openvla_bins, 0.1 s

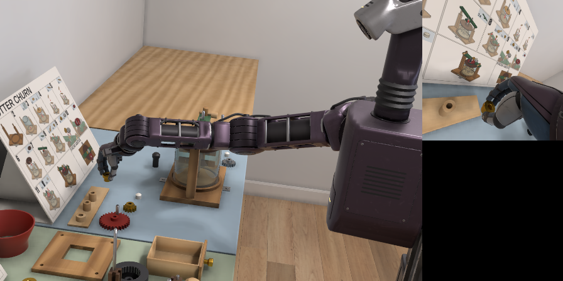R -275 88 1433, -17 87 46, -62 -46 63, 18, tips 13 22 104, 20 53 105, 5 54 105, -8 33 51, -17 33 46. Base. Camera 710, 10 -92 -38

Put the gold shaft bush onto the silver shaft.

128 128 128 128 128 128 12 128 128 128 128 128 128 128 128 128 128 129 127 128 129 127 128 128 128
